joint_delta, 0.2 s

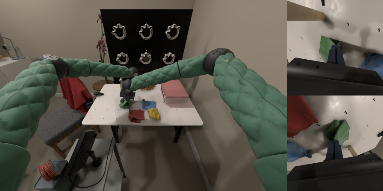R joints 100 10 -117 92 -107 51 -83, 830 168 81, 39 19 -90, 4 98 22, 2. L joints 97 24 -117 75 -84 79 47, 927 165 78, -4 21 -98, -4 -98 -21, 2. Torso joints 643. Base. Head 2 36. Camera 155 5 637, 80 3 -60, 4 -100 0

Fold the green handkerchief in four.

R488536498525473469511499 L494470491493487508527501 B500500500 E500500
